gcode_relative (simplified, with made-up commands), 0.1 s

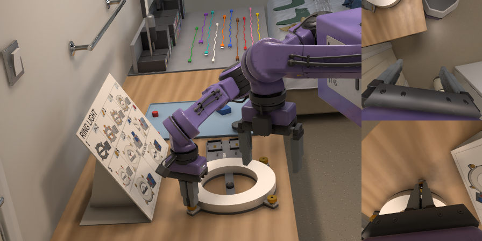R 579 21 41, 0 0 -100, 73 -68 0, 9. L 472 328 281, 0 0 -100, -72 69 0, 94. Base. Camera 855 1316 868, -19 -89 -41, -96 26 -12

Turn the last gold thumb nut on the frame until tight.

T1 G91 G1 X0.1 Y0.0 Z-3.0 A0.0 B0.0 C-0.9 S9.3
